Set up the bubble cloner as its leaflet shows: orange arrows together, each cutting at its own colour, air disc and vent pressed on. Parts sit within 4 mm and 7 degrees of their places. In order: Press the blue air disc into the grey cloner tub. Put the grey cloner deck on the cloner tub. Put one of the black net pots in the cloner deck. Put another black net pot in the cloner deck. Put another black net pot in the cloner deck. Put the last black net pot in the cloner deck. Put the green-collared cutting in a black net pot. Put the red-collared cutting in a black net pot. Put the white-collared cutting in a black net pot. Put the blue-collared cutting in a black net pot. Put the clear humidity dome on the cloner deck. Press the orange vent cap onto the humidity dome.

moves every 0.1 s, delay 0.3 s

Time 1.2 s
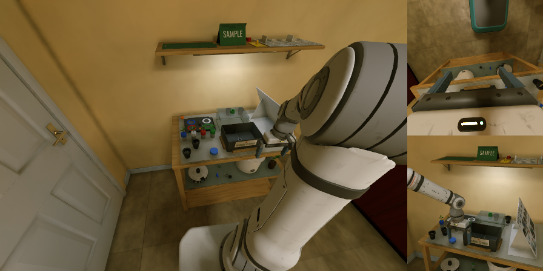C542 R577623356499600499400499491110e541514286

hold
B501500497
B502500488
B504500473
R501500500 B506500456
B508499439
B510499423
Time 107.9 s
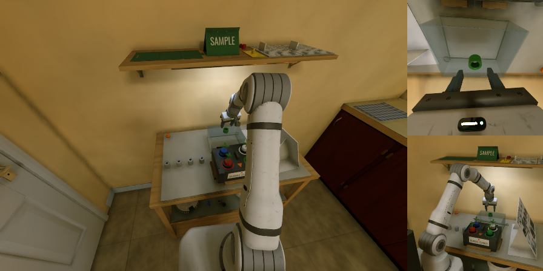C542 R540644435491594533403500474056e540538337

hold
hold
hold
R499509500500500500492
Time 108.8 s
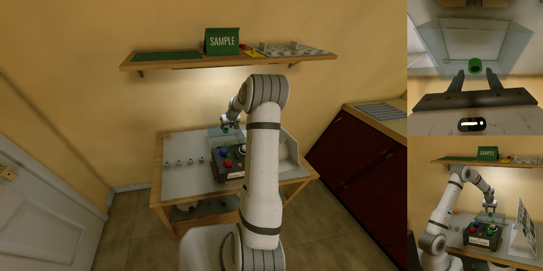C542 R540648435491594533403500474048e540540339

R500500500
R500500500500500500494
hold
R500493500
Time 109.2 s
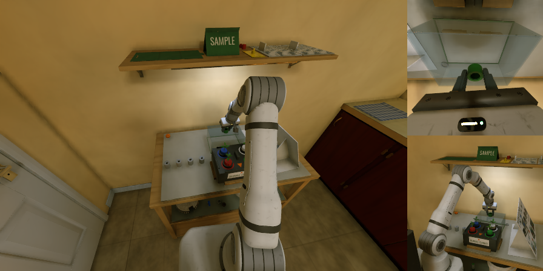C542 R540652435491594533403500474035e540541341

R499480499
R498463497
R497449492
R497442488500499500500
R499441485
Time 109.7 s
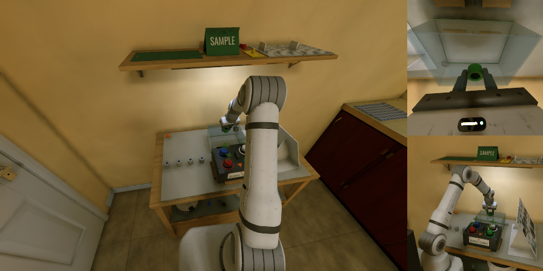C542 R540645434491594533403500474035e539538337

R501442482
R503443479
R504444475500499500500
R506447472
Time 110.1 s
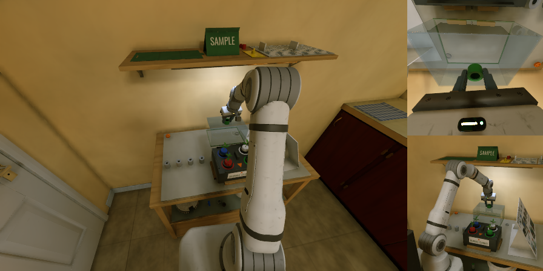C542 R539625430491594533404500474035e538528325

R507450468
R509454464
R510462457
R512475450500499500500
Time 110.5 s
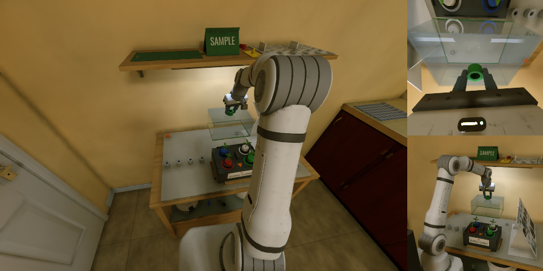C542 R541603420490594533404500473035e538521309

R513493447
R514511447
R512527453
R509537460500499499500
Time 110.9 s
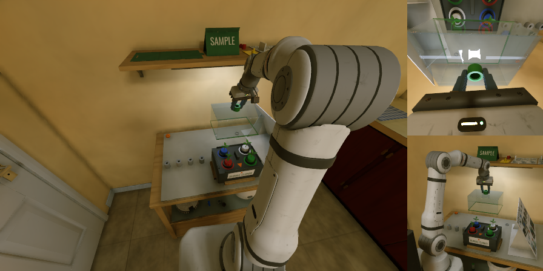C542 R544590402490594533404500472035e537515290

R506542472
R503544486
R501542497
R500538501
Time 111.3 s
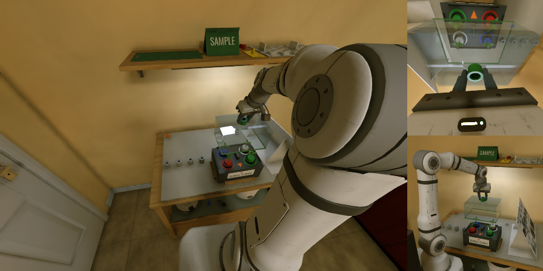C542 R548601384490594534404500471035e536514279

R500526500
R500513499
hold
hold
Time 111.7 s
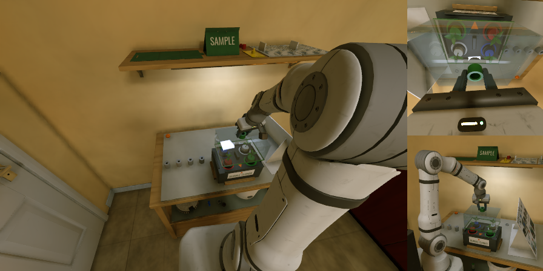C542 R549617382490594533404500471035e537514285

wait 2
R500506501
R499513502
R499517501
R499514500
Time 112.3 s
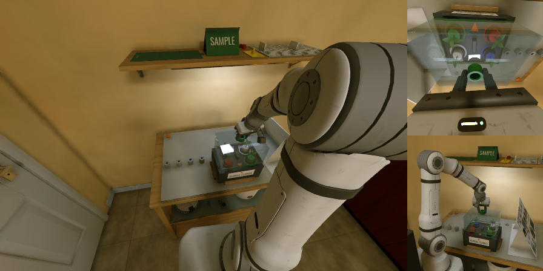C542 R549619382490594533404500471035e538514286

R500508499
R500502500500501500500
hold
hold
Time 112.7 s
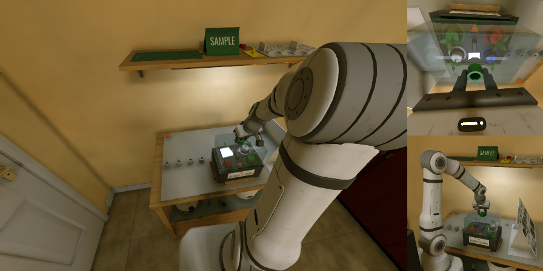C542 R548625382490594533404500471035e538515290

R500501500500500500500
hold
hold
hold
R500499500
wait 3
R500500500500500500519
R500501500
hold
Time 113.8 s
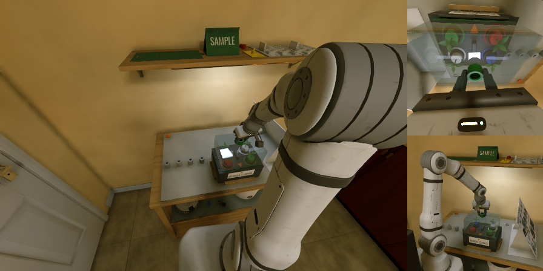C542 R548625382490594533404500472035e538515289

R500501500
hold
hold
hold
